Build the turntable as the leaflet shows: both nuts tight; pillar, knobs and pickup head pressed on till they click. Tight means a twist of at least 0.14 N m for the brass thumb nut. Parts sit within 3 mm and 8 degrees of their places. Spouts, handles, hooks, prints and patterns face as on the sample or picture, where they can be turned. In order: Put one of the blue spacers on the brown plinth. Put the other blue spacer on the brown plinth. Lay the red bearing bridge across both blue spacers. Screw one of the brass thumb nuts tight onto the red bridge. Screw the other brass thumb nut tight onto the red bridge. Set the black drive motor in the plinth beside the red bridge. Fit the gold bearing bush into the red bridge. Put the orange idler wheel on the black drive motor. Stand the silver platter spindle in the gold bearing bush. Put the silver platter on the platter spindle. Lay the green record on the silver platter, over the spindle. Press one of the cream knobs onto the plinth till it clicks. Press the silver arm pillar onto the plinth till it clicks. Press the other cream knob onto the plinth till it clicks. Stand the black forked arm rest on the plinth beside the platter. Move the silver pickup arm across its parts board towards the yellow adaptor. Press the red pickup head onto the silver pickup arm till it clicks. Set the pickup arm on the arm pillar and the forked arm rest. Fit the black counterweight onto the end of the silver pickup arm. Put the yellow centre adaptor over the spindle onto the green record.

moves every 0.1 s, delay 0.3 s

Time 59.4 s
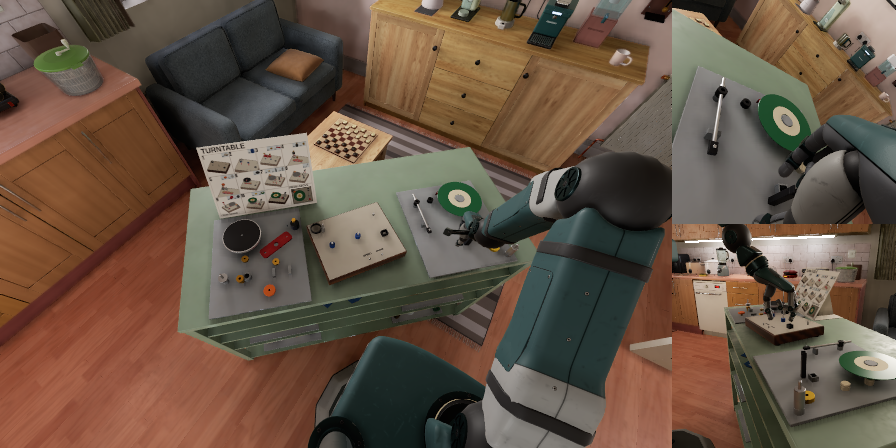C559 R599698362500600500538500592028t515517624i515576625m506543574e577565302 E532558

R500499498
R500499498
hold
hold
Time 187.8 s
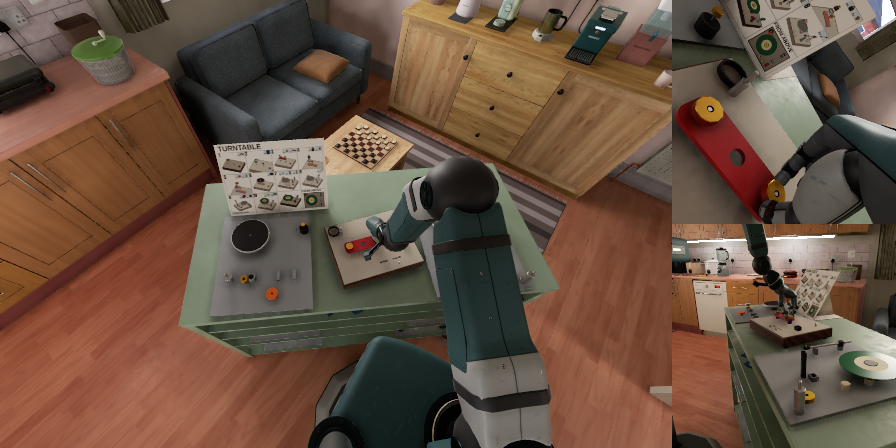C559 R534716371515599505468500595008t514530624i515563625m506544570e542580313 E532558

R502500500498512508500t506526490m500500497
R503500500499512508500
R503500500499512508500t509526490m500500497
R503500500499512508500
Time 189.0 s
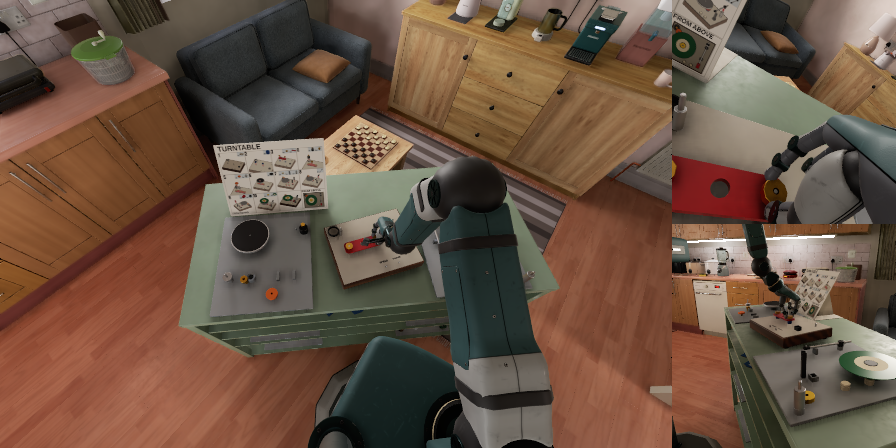C559 R535716370480598503518500598005t511532623i529559625m506545562e545581314 E532558

R502500500500500500500t516526490i501475489
Rt513521493i503481493
Rt504508498i501494498
Rt499499500i500501500
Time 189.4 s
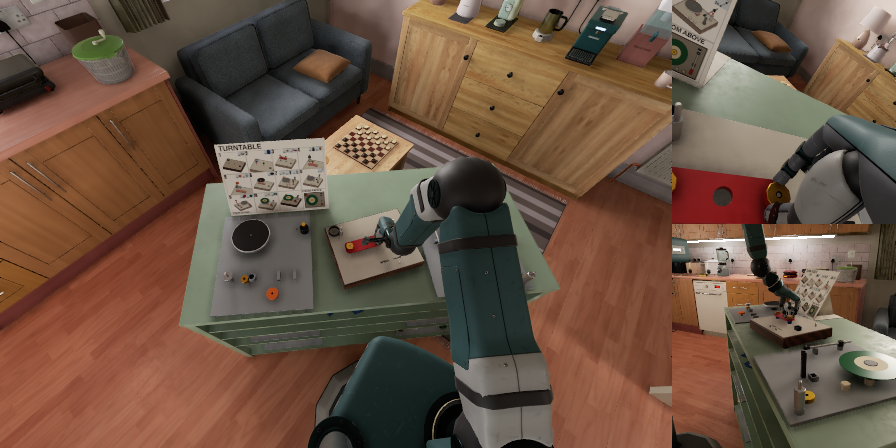C559 R534716371479598504520500598008t510530623i516562625m506545562e545581314 E532558

Rt499497500i500503500
Rt500495500i500504500
R502500500t503492501i499507500m500499505
Rt505494501i499507500m500498507
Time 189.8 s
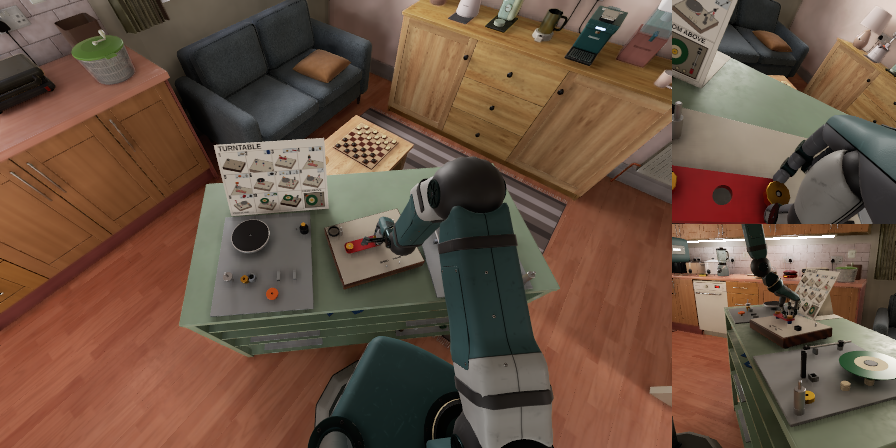C559 R535716371479598504520500598011t509529623i517565625m506545562e546581314 E532558

Rt505497501i499503500m500498508
R500499500i499500500m500500506
R502493500500498499500m500501505
R503487500500496497500m500500502
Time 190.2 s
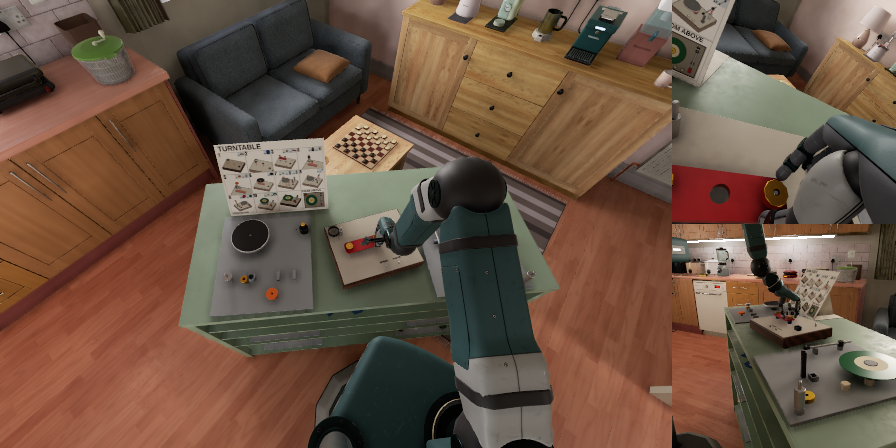C559 R535716371479598504520500598020t513522624i516572625m506543569e546581314 E532558

R502487499500494495500t501500500m500500502
R501490499499492493500
R500493500499492494500
R500495500500493495500
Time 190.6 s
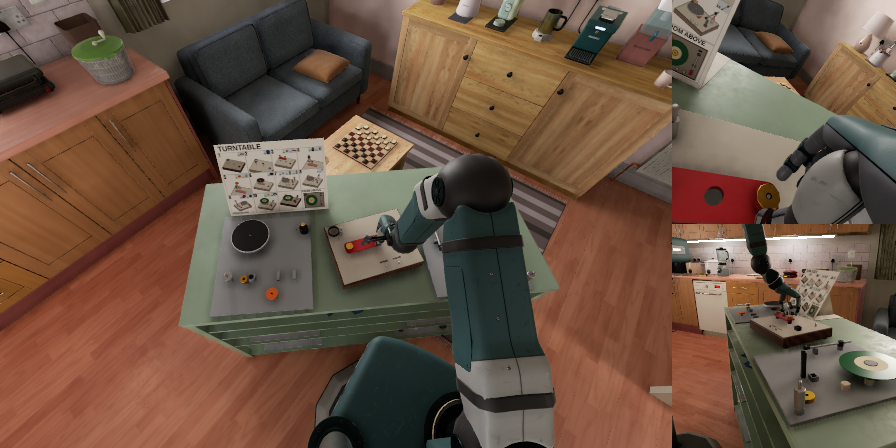C558 R536712371483599503515499599020t514522624i515571625m506543573e546577312 E532558

R500497500500496497500
hold
hold
hold
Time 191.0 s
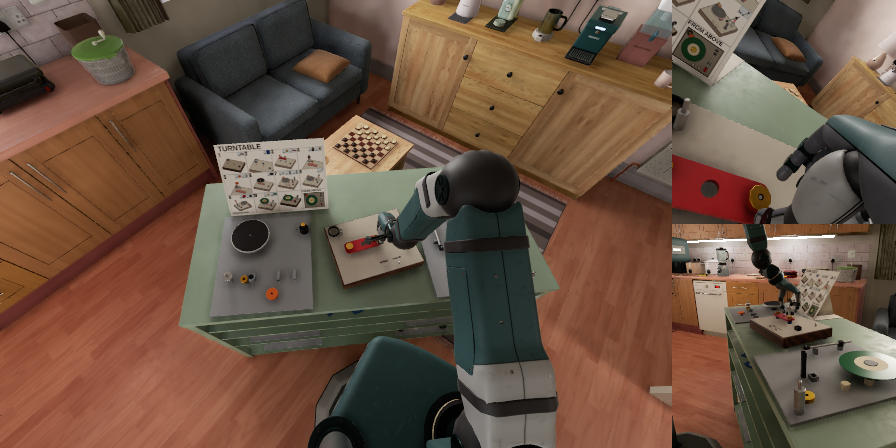C559 R536710370490600502505499600020t515522624i515571625m506543574e546575311 E532558

Rt500497501i500505501m500500505
Rt500486502i501514502m499505523
Rt500474500i503526500m498528544
Rt500471498i507528498m498548545
Rt500478497i506520497m499557527
Ri506510498m502535508
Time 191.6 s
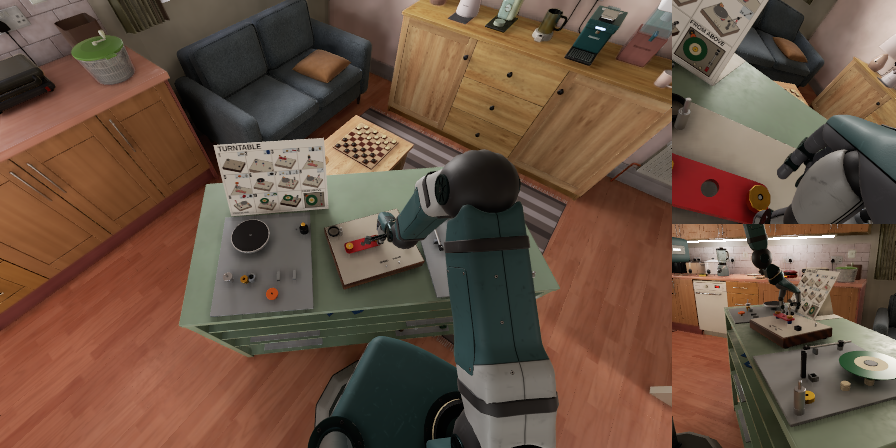C559 R536710370490600501505499600033t515515626i516581627m506544588e546575311 E532558

Rm502520500
hold
R499499501t500505501i500494501m501493500
R491495503500498500500t500511501i500488501m501488500
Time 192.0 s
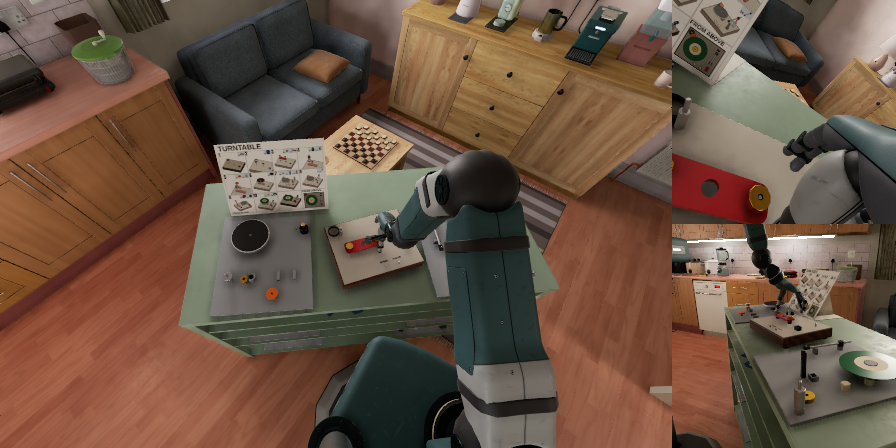C559 R536710370490600501505499600096t515489623i523605625m505600626e546575311 E532558

R480492505500495499500t500515501i500487501m500489500
R465495509500491498500t500513500i500489500m500488500
R454499512500488498500t500511500i500489500m500488500
R449503514500488498500t500512500i500490500m500488500
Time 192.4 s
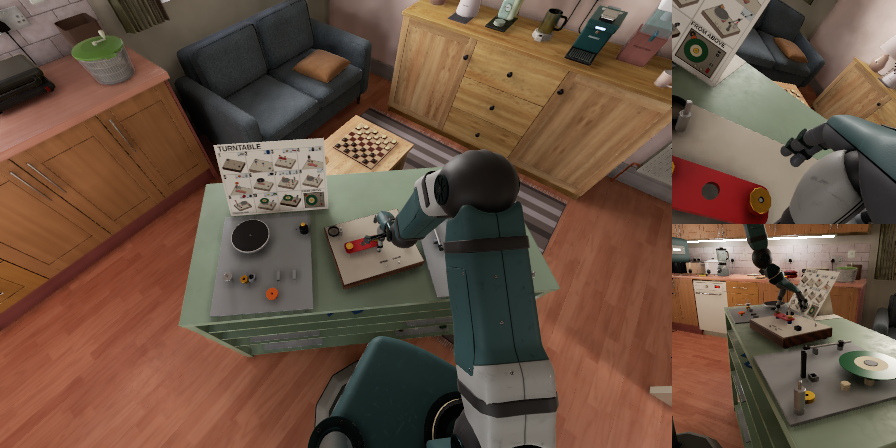C559 R533708371491600501503499600085t515496624i524596626m506595625e543574310 E532558

R448504514500488498500t500506500i500489500m500495500
R447504513501488498500t500504500i500496500m500495500
R447505513501488498500t500503500i500496500m500496500
R447507513501489499500t500503500
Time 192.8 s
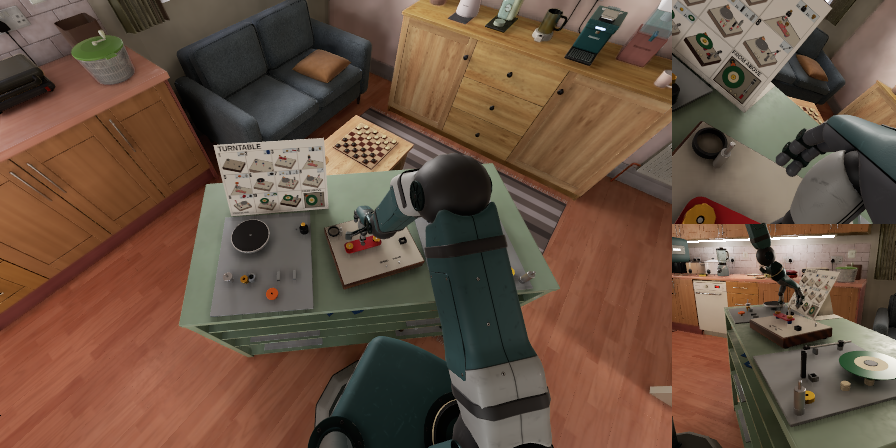C559 R515708377494600499486500599057t515511625i524583626m506582626e533578311 E532558

R447507513501490499500t500499500i500499500m500499500
R449507512501490499500t500506499i500496499m500496499
R453508512501491498500t501500500i500499500m500499500
R459508510501492499500t500506499i500497499m500497499
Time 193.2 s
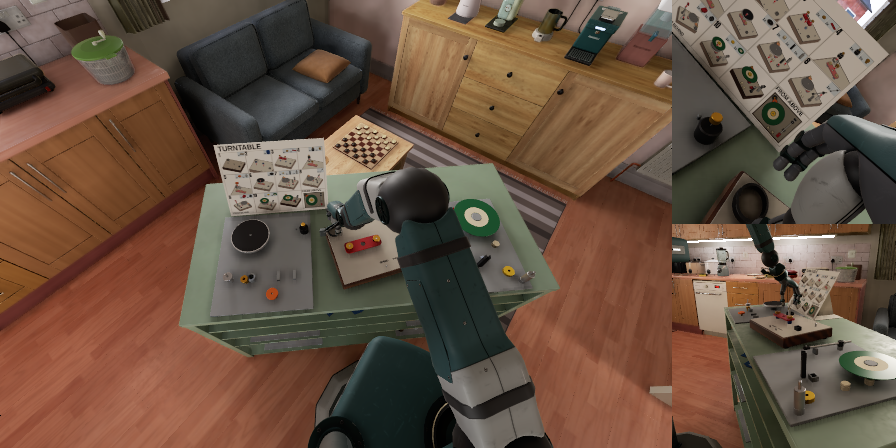C559 R492711383497600499469500595049t515514624i524578626m506578626e522587311 E532558

R467508508501494499500t500500501i500501500m500502500
R478509505501496500500i500501500
R488509502500498500500t500498500
R494505500
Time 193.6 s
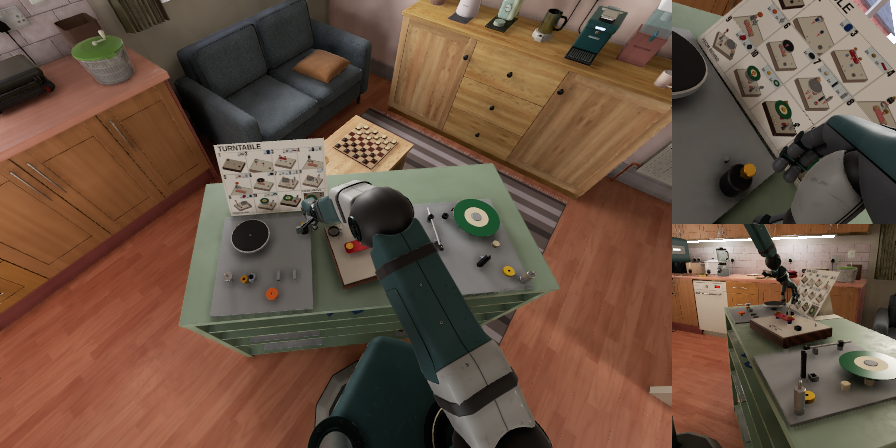C559 R473714388500600500457500590043t515517624i524575625m506575625e515597311 E532558

R498502500
hold
hold
R500507500
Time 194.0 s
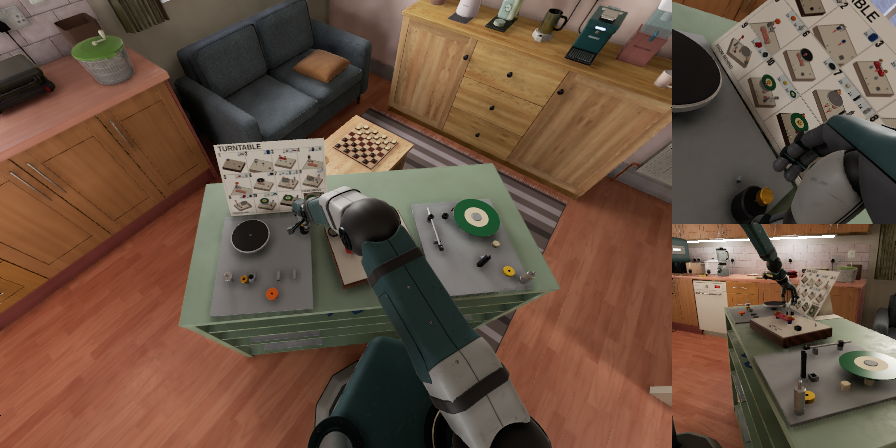C559 R468718389500600499454501589046t515516624i524577625m506577625e513601311 E532558

R500515500
R500520500
R500519500501500500500
R501516499
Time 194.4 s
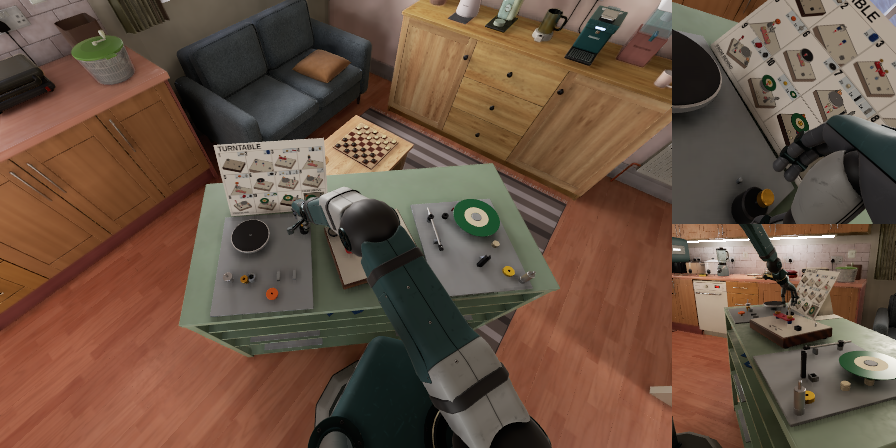C558 R468720389500600499454500589046t515516624i524577625m506577625e513604312 E532558

R501511499
R500506500
hold
hold
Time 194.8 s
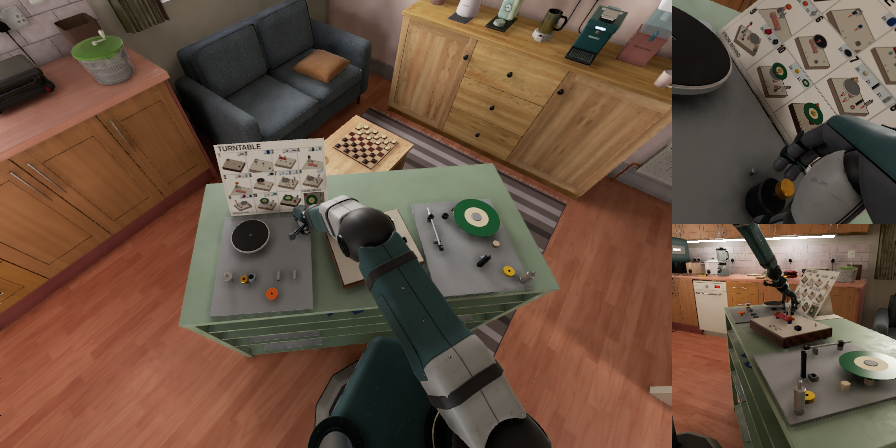C559 R468727389500600500454500589046t515516624i524577625m506577625e512610312 E532558

hold
Rt500505500i500495500m500495500
hold
Rt500505500i500495500
Rt500504500i500495500m500495500
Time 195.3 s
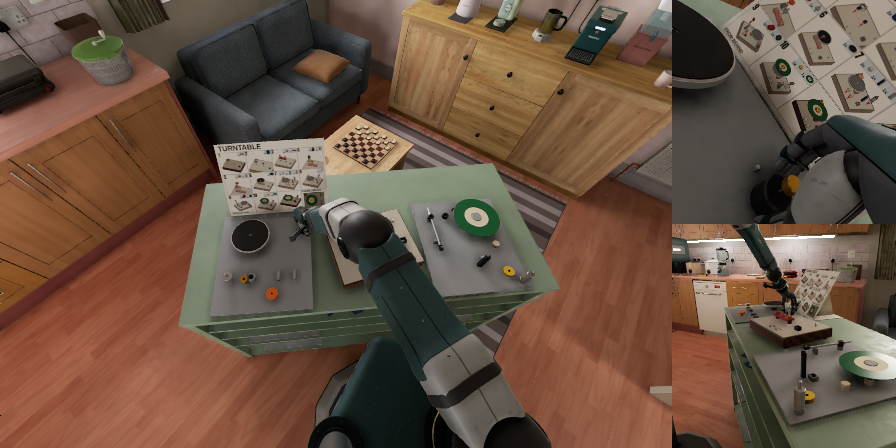C559 R468728389500600500454500589045t515517624i524576625m506577625e512611312 E532558

Rt500504500i500495500
Ri500495500m500495500
Rt500504500i500495500m500495500
Rt500499500i500495500m500495500
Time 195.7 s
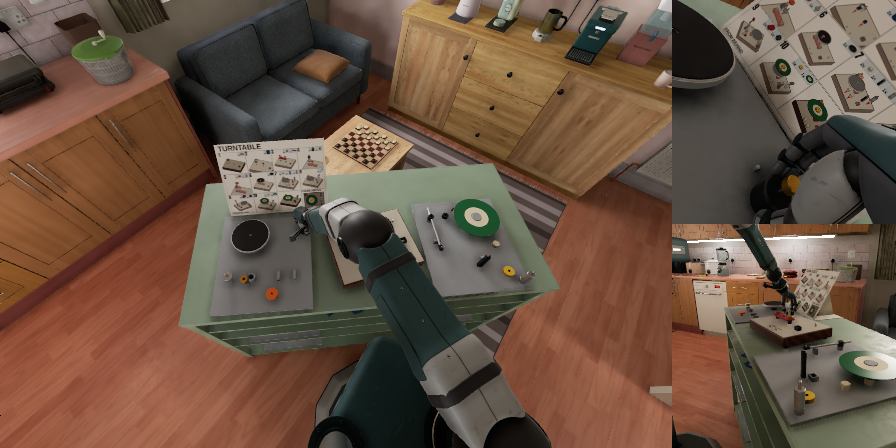C559 R468728389500600500454500589032t515522624i524569625m506570625e512611312 E532558

Rt500503500i500499500m500499500
Rt500508498i499498499m500498499
Rt501515497i499497498m500497498
Ri499495498m500496498
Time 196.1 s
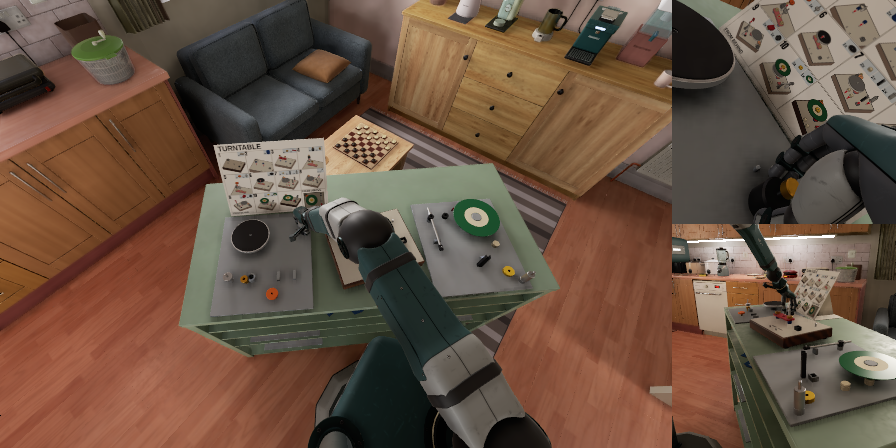C559 R468728389500600500454500589029t515522625i524565626m506567626e512611312 E532558

R501495500t501513497i499493498m500493497
R503486499m500493498
R511477497500501500500
R522473495500503500500
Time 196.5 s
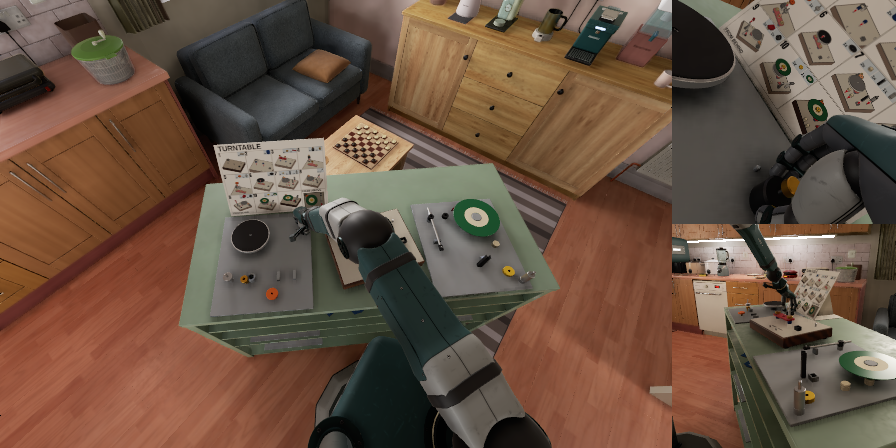C559 R469728389500600500454500589027t515525624i524566625m506568625e513610312 E532558

R531473493500504500500
R536474491500505500500
R538477491499506500500
R537481491499506500500
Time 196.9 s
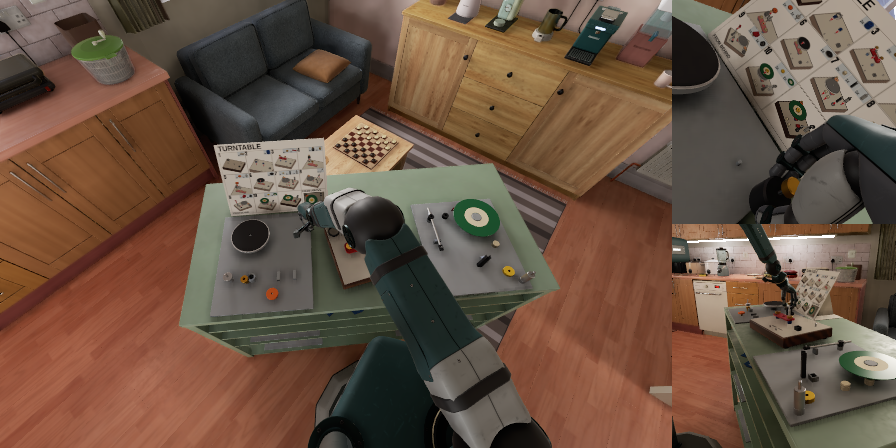C559 R477717387500600501457499590027t515525624i523566625m506567625e516596312 E532558

R533489492500504500500
R527498494500504499500
R519506497
R509509499
